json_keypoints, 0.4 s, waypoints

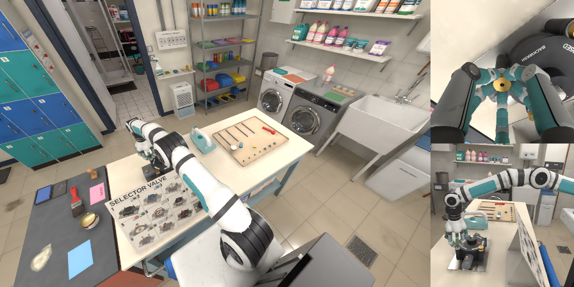R 780 146 114, 0 -1 -100, -100 -2 0, 21, tips 0 -19 146, 17 -6 146, 11 15 145, -11 15 145, -17 -6 145. Base. Head -33 44. Camera 12 143 856, 59 -39 -70, -55 -83 0
{"arm": {"points": [779.6, 147.2, 233.6, 800.4, 146.0, 113.6, 759.1, 145.2, 113.5], "thumb": [0.0, -18.8, 145.5], "index": [16.6, -6.1, 145.6], "middle": [11.0, 14.9, 144.8], "ring": [-11.0, 15.0, 145.4], "little": [-17.5, -5.5, 144.7]}, "base": [0.0, 0.0, 0.000], "head": [-0.584, 0.776]}

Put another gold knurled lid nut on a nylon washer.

{"arm": {"points": [779.4, 147.6, 222.2, 793.6, 145.9, 102.3, 766.2, 145.4, 102.2], "thumb": [0.0, -2.8, 136.4], "index": [-5.2, 2.1, 131.7], "middle": [2.5, -1.8, 133.8], "ring": [0.8, -5.1, 130.5], "little": [-0.6, 0.0, 134.7]}, "base": [-0.1, -0.2, 0.000]}
